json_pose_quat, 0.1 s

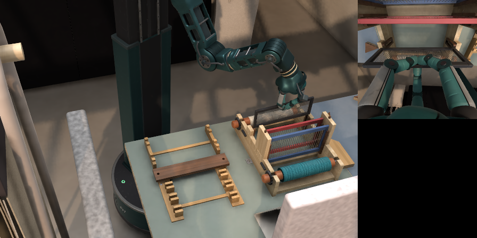R 536 125 195, -1 6 -100, -82 -57 -3, 3, tips 0 -6 151, 6 4 150, -14 8 152. Base. Camera 1128 -937 1238, -53 49 -70, 67 75 2
{"arm": {"position": [0.536, 0.125, 0.195], "rotation": [0.025, -0.887, 0.462, 0.017], "gripper": 0.003, "thumb": [0.000, -0.006, 0.151], "index": [0.006, 0.004, 0.150], "middle": [-0.014, 0.008, 0.152]}, "base": [0.000, 0.000, 0.000]}

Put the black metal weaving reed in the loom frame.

{"arm": {"position": [0.535, 0.123, 0.192], "gripper": 0.000, "thumb": [0.000, 0.006, 0.144], "index": [-0.008, -0.004, 0.140], "middle": [0.004, -0.002, 0.141]}}
